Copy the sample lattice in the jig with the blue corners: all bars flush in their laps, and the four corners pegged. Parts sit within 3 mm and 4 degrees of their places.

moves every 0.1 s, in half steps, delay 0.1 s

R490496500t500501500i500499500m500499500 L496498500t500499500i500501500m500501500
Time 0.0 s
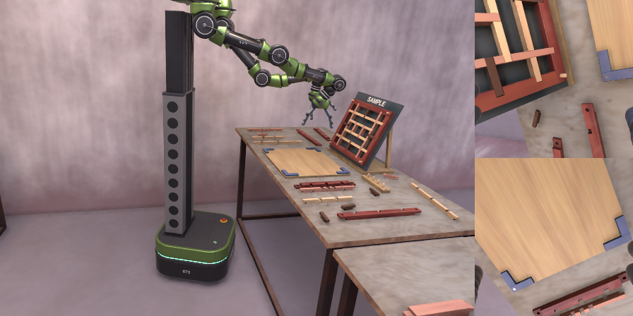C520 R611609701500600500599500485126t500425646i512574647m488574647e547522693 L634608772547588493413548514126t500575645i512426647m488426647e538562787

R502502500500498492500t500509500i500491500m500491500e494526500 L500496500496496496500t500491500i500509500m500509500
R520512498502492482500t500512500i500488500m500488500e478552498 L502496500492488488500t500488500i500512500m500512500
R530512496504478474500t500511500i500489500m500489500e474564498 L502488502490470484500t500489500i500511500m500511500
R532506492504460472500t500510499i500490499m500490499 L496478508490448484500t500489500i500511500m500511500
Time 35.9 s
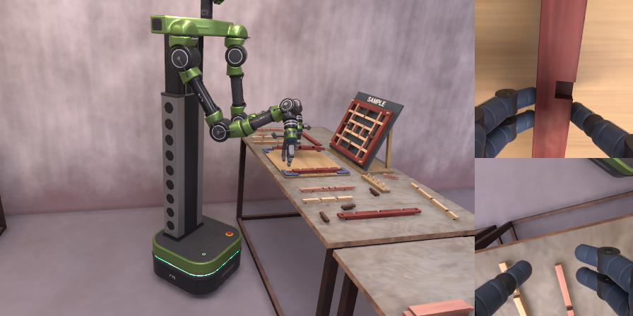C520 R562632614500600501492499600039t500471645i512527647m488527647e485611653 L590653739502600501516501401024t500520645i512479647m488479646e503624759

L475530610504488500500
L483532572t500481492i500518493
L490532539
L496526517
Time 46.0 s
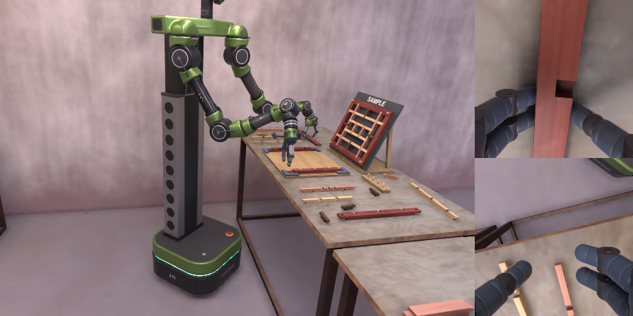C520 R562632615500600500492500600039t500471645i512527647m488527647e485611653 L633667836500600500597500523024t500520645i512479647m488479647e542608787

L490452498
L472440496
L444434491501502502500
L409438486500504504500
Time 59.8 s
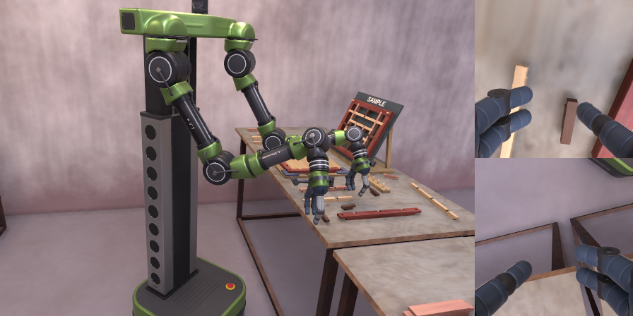C520 R567632493500600500492500600039t500471645i512527647m488527647e489611531 L639653585500600501534501406040t500529646i512472647m488473647e551609624

L566496385497524499500
L550496413497518499500
L531496445
L516496471
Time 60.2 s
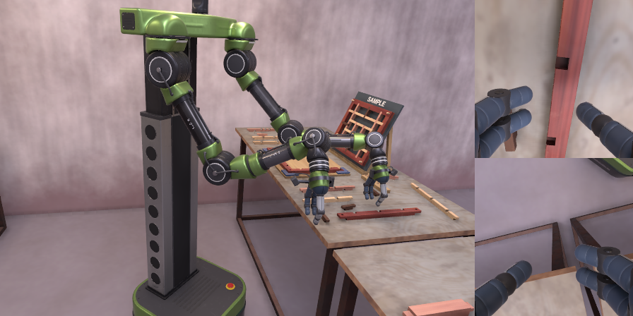C520 R567632492500600500492500600039t500471645i512527647m488527647e489611531 L649653568499600501523501403040t500529646i512472647m488473647e563597615

L506496489499502498500
L501496497
hold
hold
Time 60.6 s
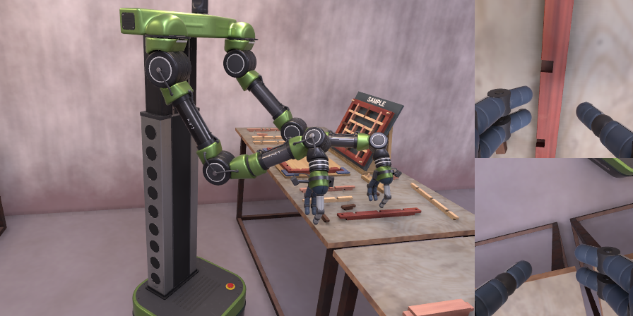C520 R567632492500600500492499600039t500471645i512527647m488527647e489611531 L650653567500600500522500403040t500529646i512472647m488473647e565596614

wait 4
L499508503
L500518504
L500530504
L500538504
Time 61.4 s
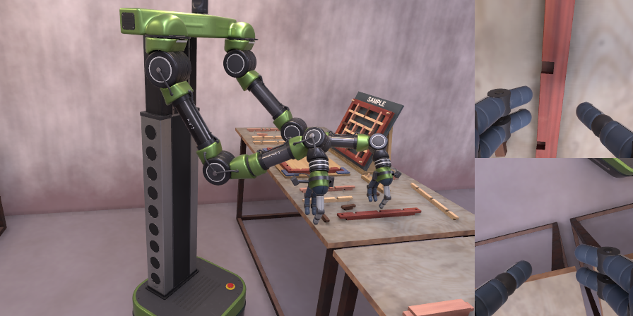C520 R567632492500600500492500600039t500471645i512527647m488527647e489611531 L650655567500600500522500403040t500529646i512472647m488473647e565596615

L500544504
L500544504
L499540503
L496536502
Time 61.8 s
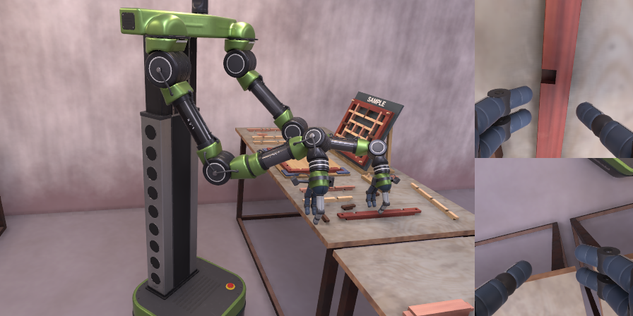C520 R567632493500600500492500600039t500471645i512527647m488527647e489611531 L651662568500600500522500403040t500529646i512472647m488473647e566595614

L498526501
L496518502
L498508501
hold
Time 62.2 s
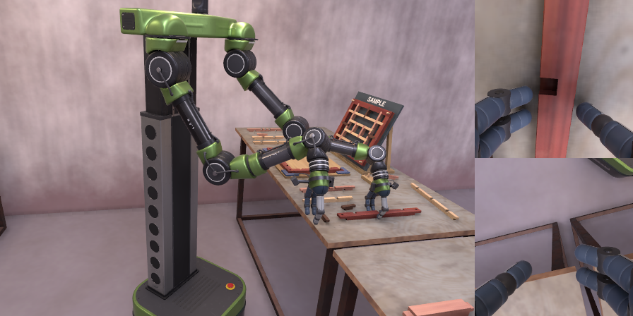C520 R567632492500600500492500600039t500471645i512527647m488527647e489611531 L651667568500600500522500403040t500529646i512472647m488473647e567594614

hold
hold
Lt500494500i500506500m500506500
hold
Lt500494500i500506500m500506500
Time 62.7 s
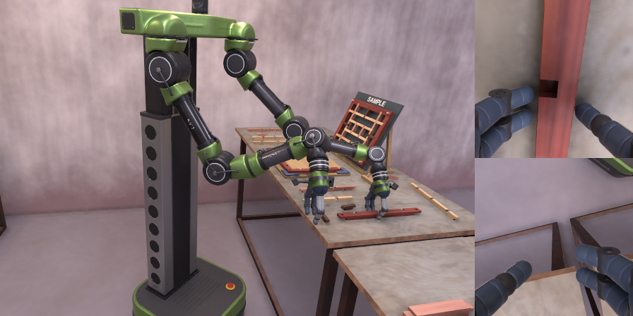C520 R567632492500600500492500600039t500471645i512527647m488527647e489611531 L651667568500600500522500403032t500525646i512476647m488476647e567594614

Lt500494500i500506500m500506500
Lt500499500i500506500m500506500
Lt500495499i500503499m500503499
Lt500487495i500509496m500509496
Lt500479491i500514494m500514494
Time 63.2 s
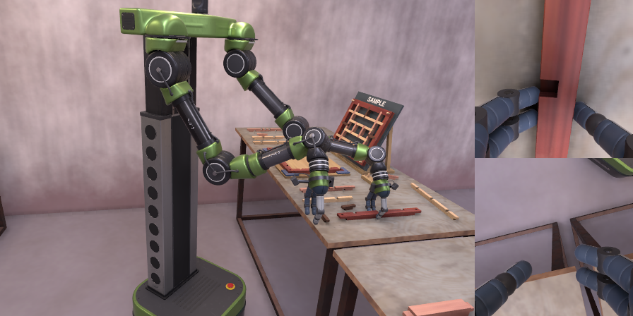C520 R567632493500600500492500600039t500471645i512527647m488527647e489611531 L651667568500600500522500403026t500523646i512480647m488480647e567594614

L497492499t500477490i500516494m500516494
L496482500i500517494
L495466504500498500500m500517494
L493448509500496500500t500480492
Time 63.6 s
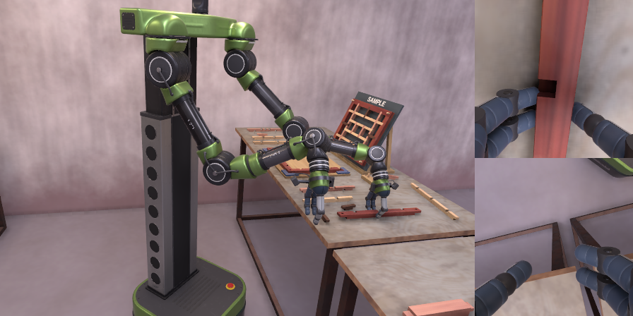C520 R567632492500600500492499600039t500471645i512527647m488527647e489611531 L650666568500600500523500403024t500521645i512480647m488480646e566595615

L487436530499490498500
L474434561499482498500
L462442599499472498500
L454456633500462500500
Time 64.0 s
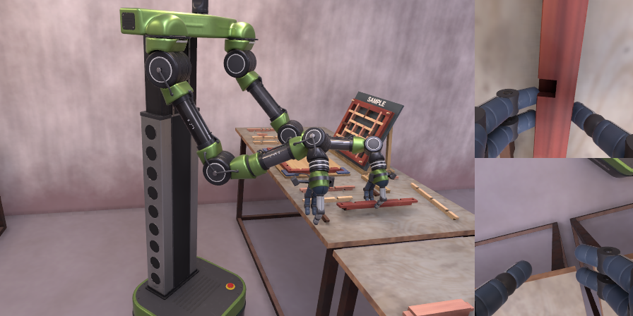C520 R567632492500600501492499600039t500471645i512527647m488527647e489611531 L647656576501600499531499405024t500521645i512480647m488480646e559603620

L449472656500454500500
L450486667500450500500
L454494672499446498500
L456496673501444497500
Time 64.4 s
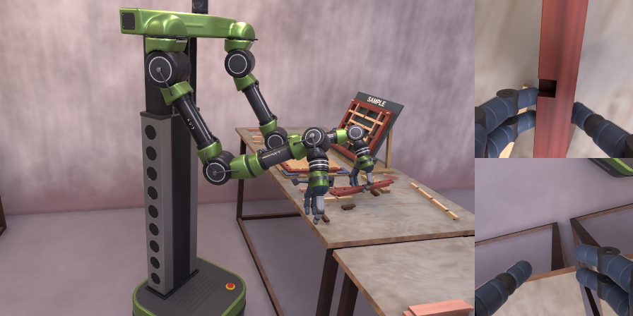C520 R567631493500600501492499600039t500471645i512527647m488527647e489611531 L640652603502600499556498417024t500521645i512480647m488480646e545613631

L463496672501442497500
L467496673502442499500
L473498675502442499500
L480498676502442499500
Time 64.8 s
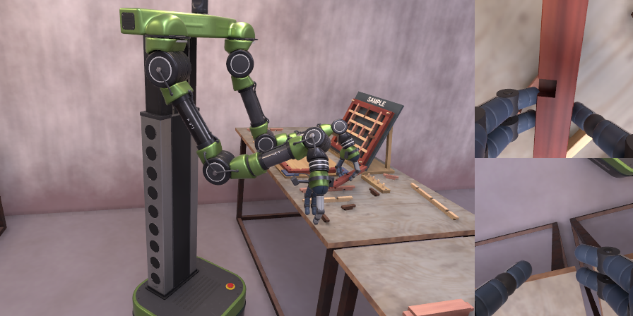C520 R567632493500600501492499600039t500471645i512527647m488527647e489611531 L634652632503600499580497440024t500521645i512480647m488480646e535618639

L484498676501444497500
L490498676501444497500
L495498676503446497500
L502500678504446498500
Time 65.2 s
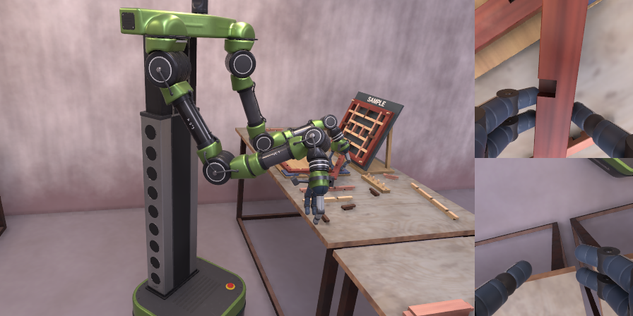C520 R567632493500600500492499600039t500471645i512527647m488527647e489611531 L632652662504600500595496469024t500521645i512480647m488480646e532619646

L506498678504448498500
L511498678504450498500
L515498678503452497500
L519500677503454497500
